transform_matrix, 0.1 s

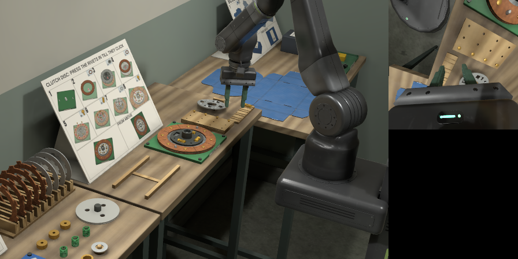R 434 -225 62, 0 1 -100, 88 47 0, 42. Base. Camera -200 1625 939, 34 -82 -45, -91 -42 7
matrix: -0.469 0.883 0.003 0.434 0.883 0.469 0.005 -0.225 0.003 0.005 -1.000 0.062; gripper: 0.042
base: 0.000 0.000 0.000

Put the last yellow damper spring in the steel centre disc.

matrix: -0.320 0.947 -0.001 0.430 0.947 0.320 -0.001 -0.259 0.000 -0.001 -1.000 0.062
